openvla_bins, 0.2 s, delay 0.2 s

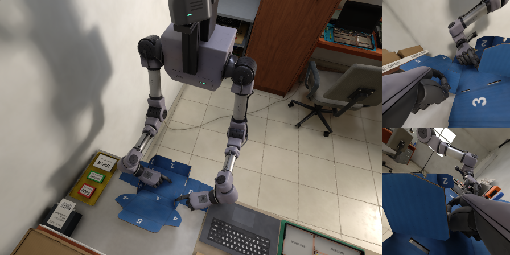R -171 297 1127, 26 60 76, 91 11 -40, 0, tips 33 78 94, 26 110 121, 5 40 64, -11 37 59, -27 36 54. L -12 373 1026, -45 53 72, 88 14 45, 0, tips 32 -78 95, 26 -109 122, 5 -40 64, -11 -37 59, -27 -36 55. Base. Camera 1921, 1 -54 -84

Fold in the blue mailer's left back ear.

128 128 128 128 128 128 0 128 128 128 128 128 128 128 128 128 128 128 128 128 128 128 117 135 136 128 124 122 0 128 128 128 128 128 128 128 128 128 128 128 128 128 128 128 128 128 128
